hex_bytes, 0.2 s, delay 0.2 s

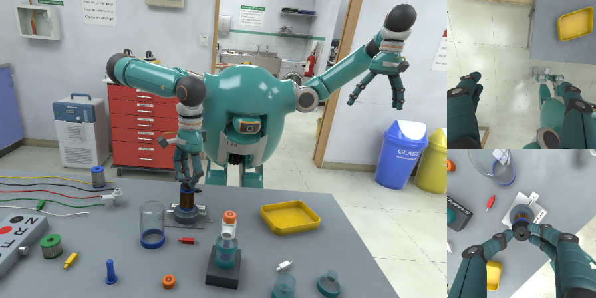R -65 371 648, 0 100 -1, -58 0 81, 23, tips 0 -22 145, 12 18 145, -12 19 146. L 480 163 835, 0 100 0, -100 0 -3, 126, tips 0 75 145, 12 -74 147, -12 -74 147. Base. Camera 500, 3 39 92, 100 -8 0

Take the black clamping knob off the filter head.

800800800800800836B7580080080080080080080080C801800800800800800800000800800800800800800800800800800800800
